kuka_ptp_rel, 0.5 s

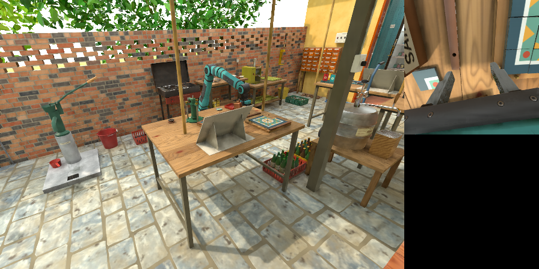R joints 97 18 88 5 71 77, -21 -782 77, 7 -7 -100, 8 -99 7, 68. Base. Camera -1317 -1858 697, 53 72 -45, 79 -61 -5

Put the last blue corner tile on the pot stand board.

PTP_REL {A1 5.15, A2 -5.96, A3 10.27, A4 9.59, A5 2.20, A6 -4.72}
